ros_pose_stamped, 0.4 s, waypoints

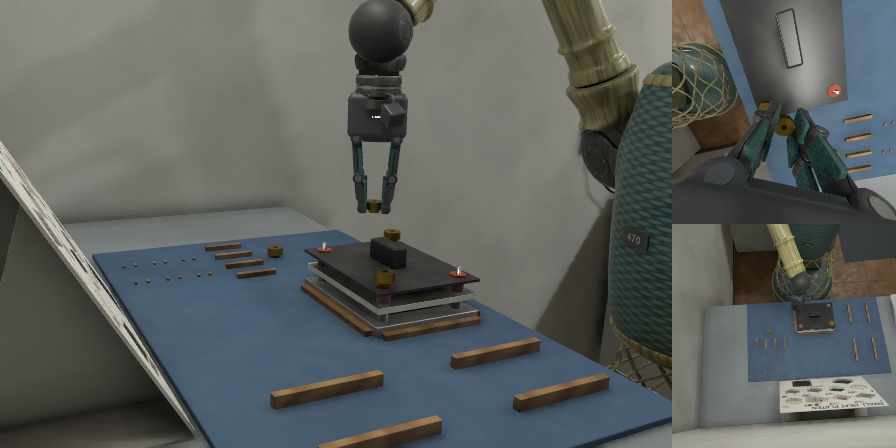R 651 -8 132, -1 0 -100, 94 -34 -1, 20. Base. Camera 990 931 342, -28 -93 -24, -96 28 3
pose: {position: {x: 0.6512, y: -0.0084, z: 0.1315}, orientation: {x: -0.818, y: -0.576, z: 0.004, w: 0.003}}
gripper: {position: 0.0204}
base: {forward: 0.0000, left: 0.0000, turn_left: 0.000}

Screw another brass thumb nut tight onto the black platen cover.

pose: {position: {x: 0.6930, y: 0.0174, z: 0.1311}, orientation: {x: -0.724, y: -0.690, z: 0.004, w: 0.001}}
gripper: {position: 0.0157}
base: {forward: 0.0001, left: 0.0000, turn_left: 0.000}
